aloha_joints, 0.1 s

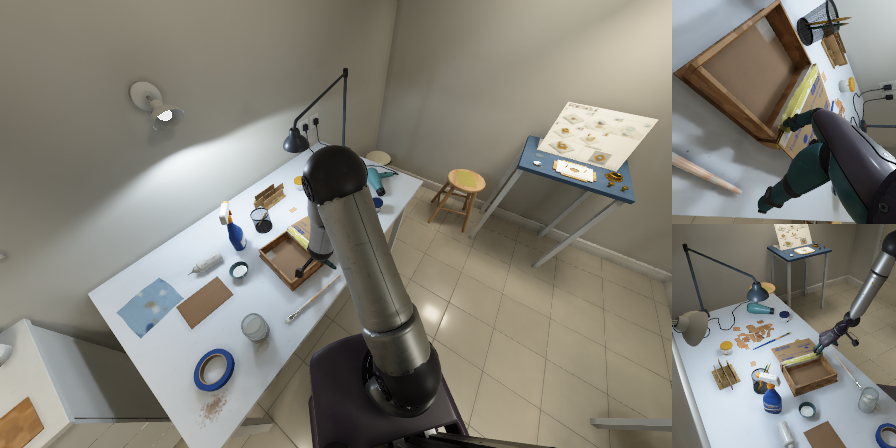R joints -19 44 -3 117 -142 16 120, 496 84 83, 3 -41 -91, 86 48 -19, 96, tips 15 -13 123, 24 105 124, 7 107 125, -10 40 66, -22 39 59. Torso joints 726. Base. Camera 18 138 848, 64 -14 -76, -21 -98 0
[-0.333, 0.774, -0.049, 2.049, -2.479, 0.271, 2.088, 1.00, 0.015, -0.013, 0.123, 0.024, 0.105, 0.124, 0.007, 0.107, 0.125, -0.010, 0.040, 0.066, -0.022, 0.039, 0.059, 0.726, 0.000, 0.000, 0.000]

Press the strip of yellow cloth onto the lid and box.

[-0.321, 0.804, -0.036, 2.040, -2.503, 0.291, 2.110, 1.00, 0.015, -0.013, 0.123, 0.024, 0.106, 0.125, 0.006, 0.106, 0.125, -0.010, 0.040, 0.066, -0.021, 0.039, 0.060, 0.726, 0.000, 0.000, 0.000]
